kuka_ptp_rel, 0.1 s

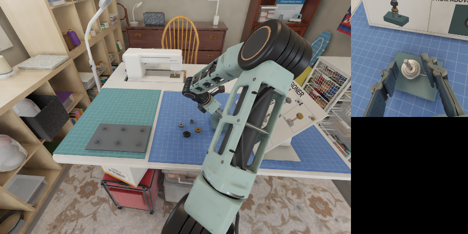R joints 75 41 45 110 -91 62 -55, 348 -485 80, -14 -68 -72, -98 20 0, 50. Torso joints 231. Base. Camera -13 84 615, 60 -45 -66, -60 -80 0

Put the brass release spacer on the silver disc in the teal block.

PTP_REL {A1 0.28, A2 -0.87, A3 0.36, A4 -0.07, A5 0.94, A6 -0.03, A7 -0.91}
